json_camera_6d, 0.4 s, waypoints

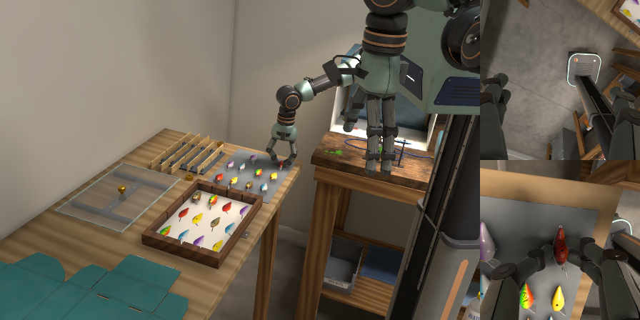R 143 5 1623, -7 88 46, 97 16 -16, 14, tips 0 -16 145, 12 14 146, -12 15 146. L 195 -27 734, -6 88 46, -9 -47 88, 126, tips 0 75 145, 12 -74 147, -12 -74 147. Base. Camera 763, 7 -88 -46
{"right": {"position": [0.143, 0.005, 1.623], "rotation": [0.217, -0.442, 0.871, 0.974, 0.159, -0.162], "gripper": 0.014, "thumb": [0.000, -0.016, 0.145], "index": [0.012, 0.014, 0.146], "middle": [-0.012, 0.015, 0.146]}, "left": {"position": [0.195, -0.027, 0.734], "rotation": [-0.994, -0.016, -0.109, -0.089, -0.467, 0.880], "gripper": 0.126, "thumb": [0.000, 0.075, 0.145], "index": [0.012, -0.074, 0.147], "middle": [-0.012, -0.074, 0.147]}, "base": [0.000, 0.000, 0.000]}

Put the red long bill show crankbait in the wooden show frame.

{"right": {"position": [0.143, -0.015, 1.610], "rotation": [0.217, -0.442, 0.871, 0.974, 0.159, -0.162], "gripper": 0.000, "thumb": [0.000, -0.003, 0.140], "index": [0.012, 0.005, 0.143], "middle": [-0.012, 0.006, 0.143]}, "left": {"position": [0.195, -0.027, 0.734], "rotation": [-0.994, -0.016, -0.109, -0.089, -0.468, 0.879], "gripper": 0.126, "thumb": [0.000, 0.075, 0.145], "index": [0.012, -0.074, 0.147], "middle": [-0.012, -0.074, 0.147]}, "base": [0.000, 0.000, 0.000]}
